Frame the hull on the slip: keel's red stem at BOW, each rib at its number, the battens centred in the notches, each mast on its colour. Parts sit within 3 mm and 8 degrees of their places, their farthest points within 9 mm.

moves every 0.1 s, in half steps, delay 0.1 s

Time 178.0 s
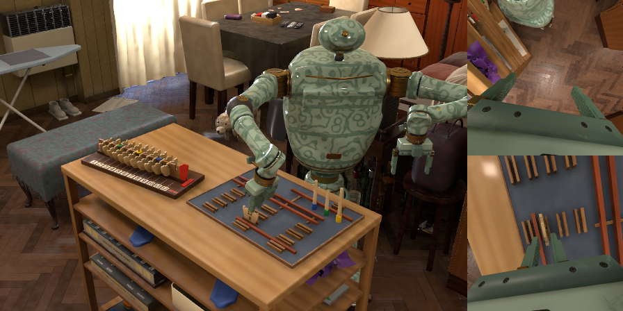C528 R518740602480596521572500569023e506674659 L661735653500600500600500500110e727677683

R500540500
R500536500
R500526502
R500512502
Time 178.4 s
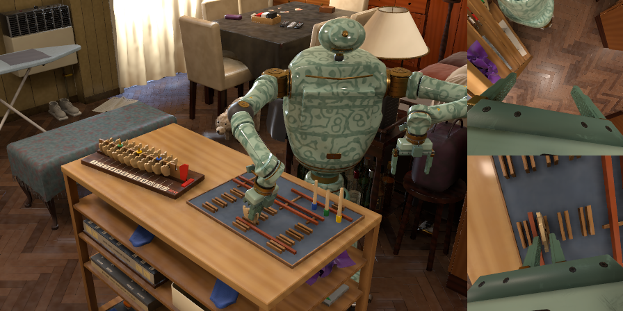C528 R518748602480596521572500569019e507679658 L661736653500600500600500500110e727677683

R500502500498500500497
hold
R500498502500500500484
hold
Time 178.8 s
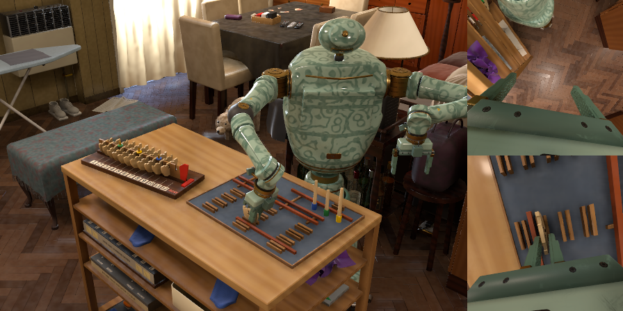C528 R518750602479596521572501569016e507680658 L661735653500600500600500500110e727677683

hold
hold
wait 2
R500484500
R496466499500498500500
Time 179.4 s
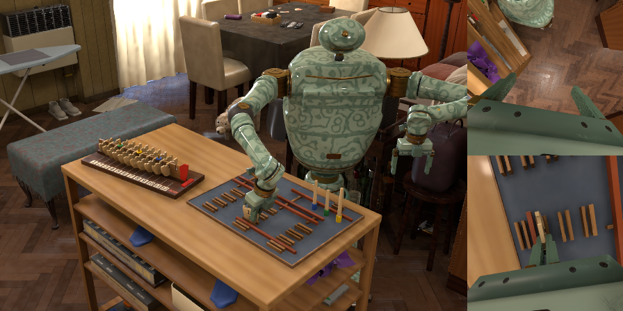C528 R518750603480596521572500569006e507680658 L661735653500600500600500500110e727677683

R478450494500490500500
R459442488500482502500
R439454481500474502500
R426472476500468500500
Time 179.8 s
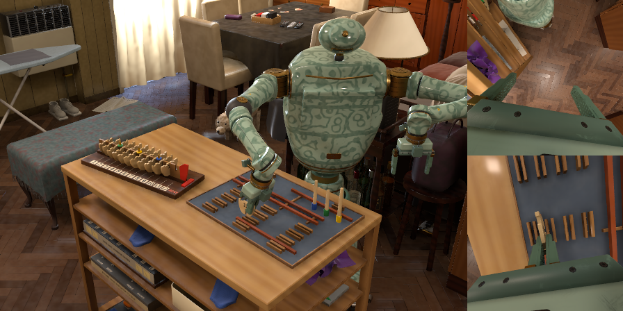C528 R513740601478596519567501574006e506674659 L661735653500600500600500500110e727677683

R420484475500466500500
R418486475500464500500
R419486481498464502500
R420484489498464502500
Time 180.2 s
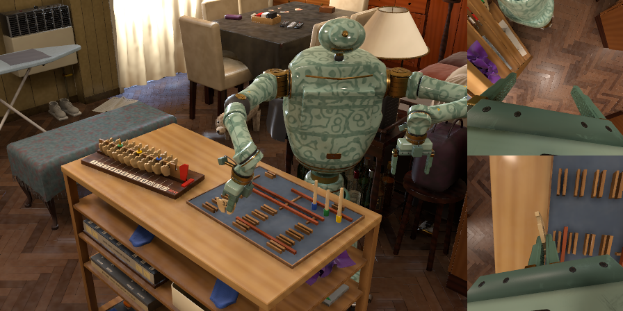C528 R496735595474596514546500589006e504672660 L661736653500600500600500500110e727677683

R420484499500464500500
R422486507500466500500
R426486518498466500500
R428486530498464500500
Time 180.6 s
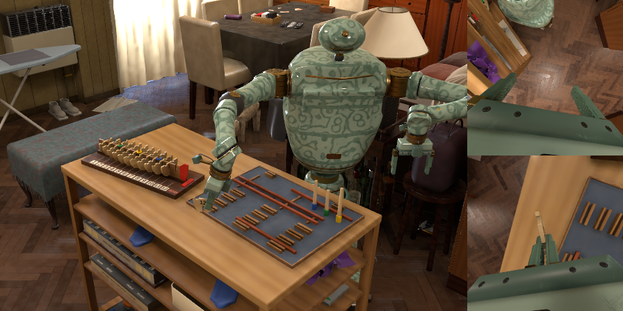C528 R479732595471596506520500598006e498671664 L661735653500600500600500500110e727677683

R429486542500464500500
R433486552500466500500
R436486559500466500500
R439486565500466500500
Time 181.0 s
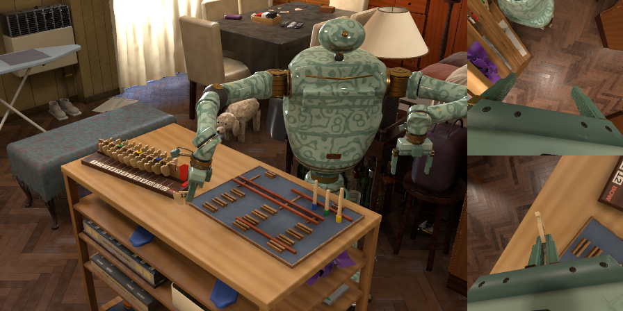C528 R463729603471596497493501600006e483668677 L661735653500600500600500500110e727677683

R446486569500466500500
R454486576502466500500
R463486583502466500500
R472486589500466500500
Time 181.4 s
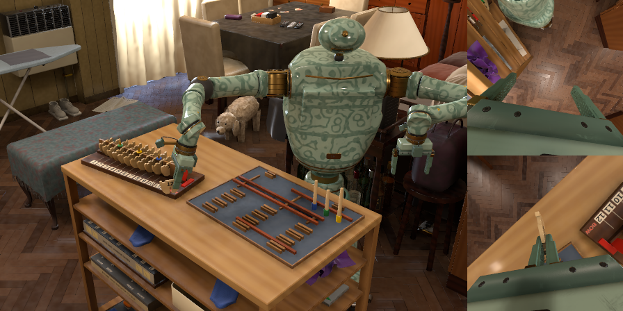C528 R451726619472595490467501594006e470668697 L661735653500600500600500500110e727677683

R485486592500466500500
R495488599502466500500
R501488602502468500500
R505488601502468500500
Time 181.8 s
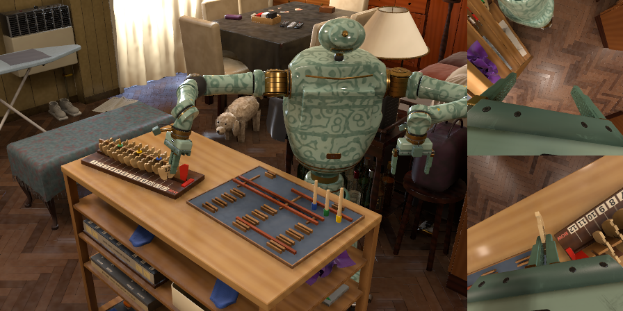C528 R447723639476595482443501582006e464675721 L661735653500600500600500500110e727677683

R505488601502468500500e510550602
R507488598502470500500e516546595
R507492590502474500500e522538581
R505498578502476500500
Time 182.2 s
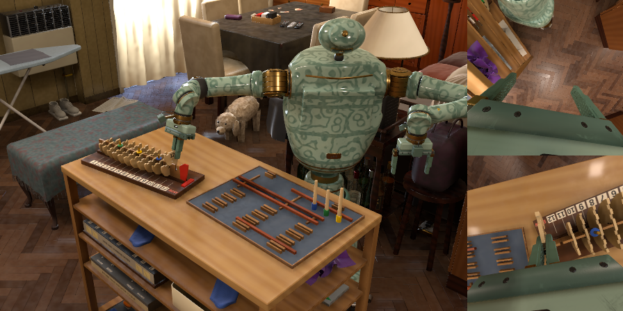C528 R449721661480595477424500565006e466686744 L661735653500600500600500500110e727677683

R504510550502484498500
R501522524
R499516506
R500506502500500500500
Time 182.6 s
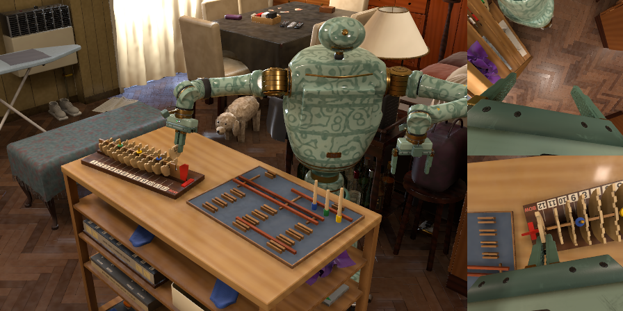C528 R450723673484595475417500556006e470690755 L661735653500600500600500500110e726676683

hold
R500498500
hold
hold
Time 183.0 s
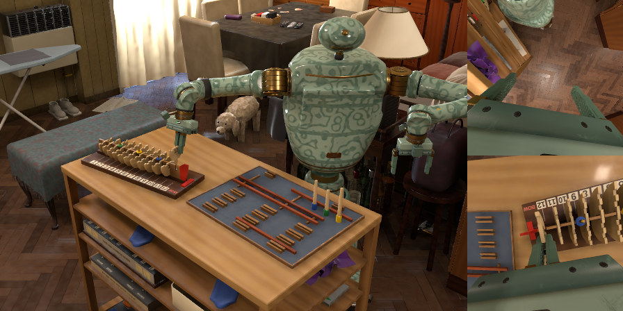C528 R450724673484595475417500556006e470691756 L661735653500600500600500500110e726676683

hold
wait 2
R500514500
R498528500
R498532502
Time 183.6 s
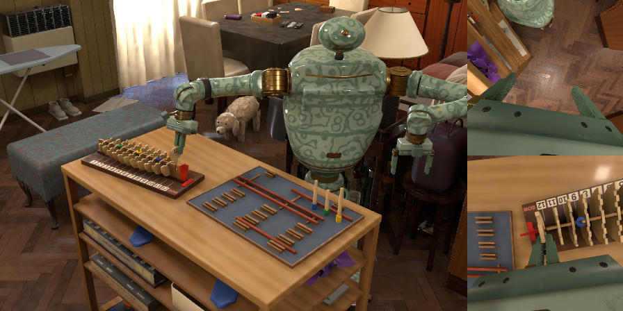C528 R450725673484596475417500556006e470691756 L661735653500600500600500500110e726676683

R500532502
R500530500e505518503
R498530500500500500500
R498532502
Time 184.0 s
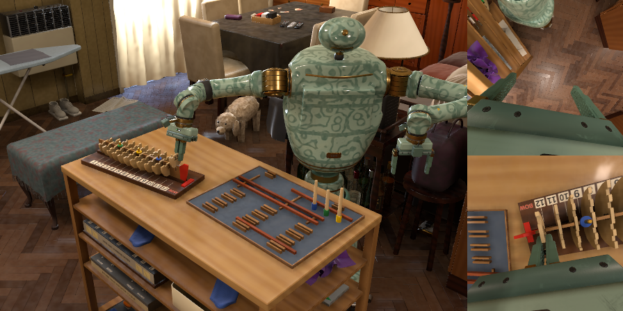C528 R449732673484595475417500556006e471693757 L661735653500600500600500500110e727676683

R500528502
R500518502
hold
hold
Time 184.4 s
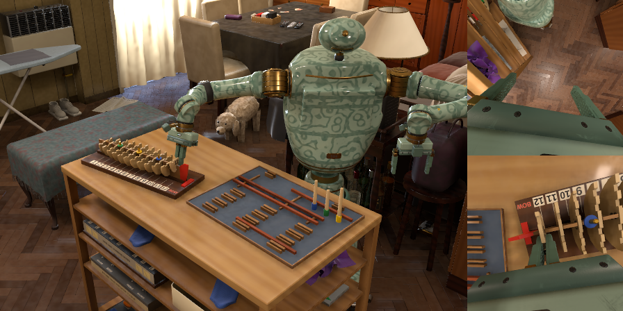C528 R450736673483595474417500555006e472695757 L661735653500600500600500500110e727677683

hold
R502508502
R504506501
R501506504
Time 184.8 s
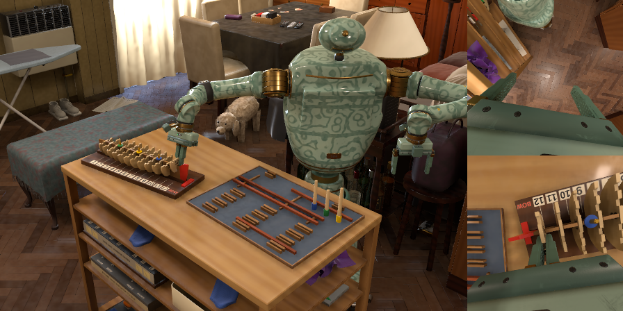C528 R450736673483595475417500556006e472695757 L661736653500600500600500500110e727677683

R497504505
R494502501
R493502497
R497502494
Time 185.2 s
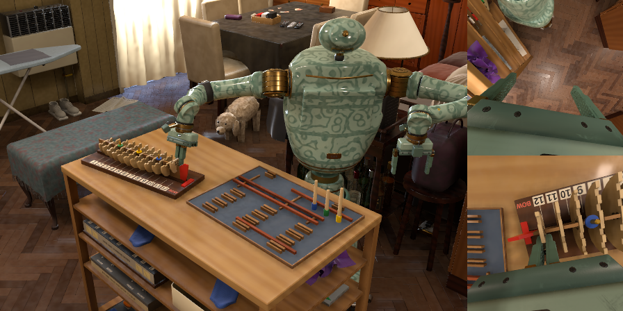C528 R449737673484596475417501555006e472695757 L661735653500600500600500500110e727677683

R501504496
R502504500
R500504502
R498504502
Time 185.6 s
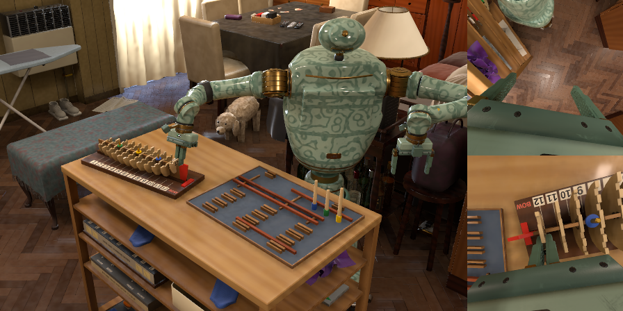C528 R449737673484595475417500556006e471695757 L661735653500600500600500500110e727677683

R500504502
R500504502
hold
hold
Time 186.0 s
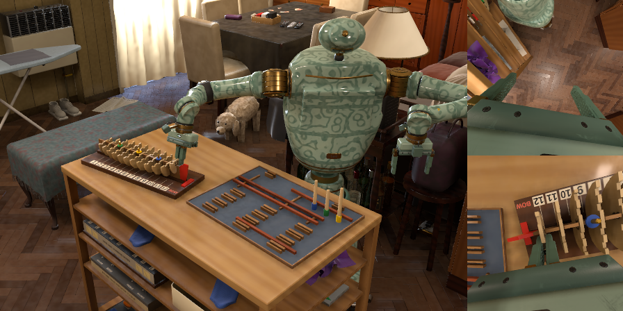C528 R450737673484595475417500555006e472695757 L661735653500600500600500500110e727677683

R500514500
R500524500
R500528502
R500526502e504514499
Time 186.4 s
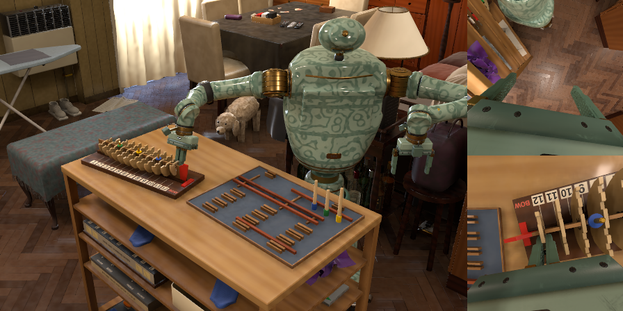C528 R449740673484595475417500556006e472695757 L661735653500600500600500500110e727677683

R500518500
hold
hold
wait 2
R498504500502500498511
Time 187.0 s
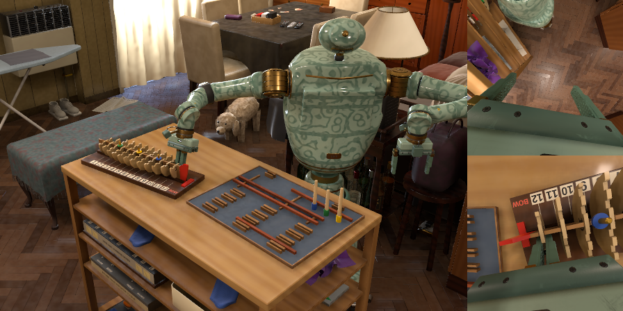C528 R450742673483595475417500556006e472697758 L661735653500600500600500500110e727677683

R498502500
R500498500
hold
hold
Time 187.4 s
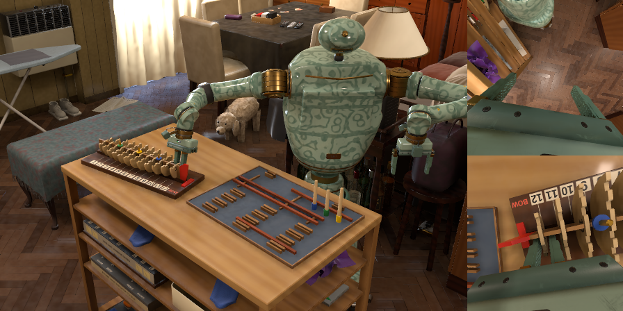C528 R449743673484596475417501556017e472697757 L661735653500600500600500500110e727677683

hold
hold
R500482500
R502464500
R506442499500498500500
